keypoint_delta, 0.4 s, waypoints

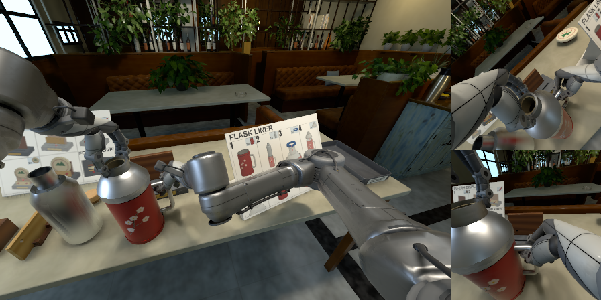R -195 377 355, -63 77 -10, -16 -1 99, 0, tips 19 53 132, 26 58 137, 6 45 130, -11 46 60. L -268 253 325, 1 100 -1, 1 -1 -100, 47, tips 13 -18 134, 26 -82 135, 6 -81 135, -11 -47 60. Base. Camera 519, 0 55 84, 100 0 0

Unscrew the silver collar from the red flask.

R501499500500500500500500500t512526485i494475489m499492495r500500501 L503499500540500536458499466t501467491i498517497m500516495r500501500 B500500500
